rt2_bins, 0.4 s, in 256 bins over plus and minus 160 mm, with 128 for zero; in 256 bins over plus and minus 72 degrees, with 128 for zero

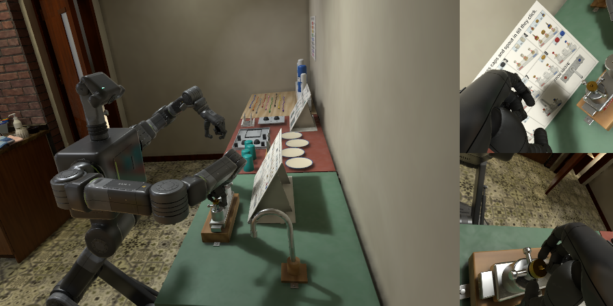R 380 50 133, 0 0 -100, -79 61 0, 19, tips 17 23 106, 17 70 107, 6 43 74, -10 40 66, -22 40 59. L 339 339 292, 0 0 -100, -94 34 0, 19, tips 17 -23 107, 17 -71 108, 7 -43 74, -10 -40 66, -21 -39 60. Base. Camera 664 -970 747, -19 91 -36, 98 16 -11

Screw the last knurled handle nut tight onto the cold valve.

0 127 128 128 128 128 210 208 128 130 128 128 126 128 128 128 128 128 128 128 128 128 128 128 128 128 128 128 128 204 128 128 128 128 128 128 128 128 128 128 128 128 128 128 128 128 128 128
